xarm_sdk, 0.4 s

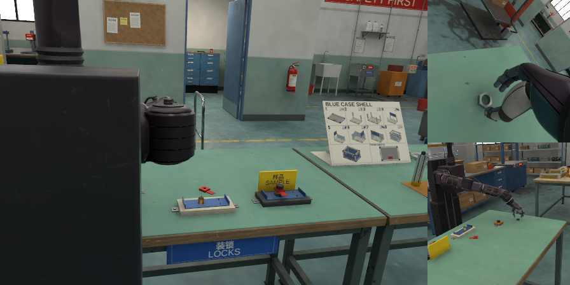R 638 59 37, 0 0 -100, 89 46 0, 39, tips 13 14 104, 20 65 105, 5 65 105, -8 34 55, -18 33 50. Base. Camera -488 -127 504, 93 -20 -30, -19 -98 5
arm.set_servo_cartesian([637.7, 59.5, 37.1, -180.0, 0.1, 117.4])
arm.set_gripper_position(408)
arm.move_thumb(12.9, 13.8, 104.3)
arm.move_index(20.0, 64.9, 105.1)
arm.move_middle(5.4, 65.2, 105.2)
arm.move_ring(-8.2, 33.8, 55.4)
arm.move_little(-17.9, 32.7, 50.3)
base.move(0.0, 0.0, 0.0)

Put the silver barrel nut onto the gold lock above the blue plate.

arm.set_servo_cartesian([636.2, 63.7, 11.5, -180.0, 0.2, 117.4])
arm.set_gripper_position(409)
arm.move_thumb(13.0, 13.6, 104.3)
arm.move_index(20.0, 65.1, 105.1)
arm.move_middle(5.4, 64.7, 105.5)
arm.move_ring(-8.0, 33.8, 55.6)
arm.move_little(-17.3, 32.8, 50.3)
base.move(0.1, -0.1, 0.0)
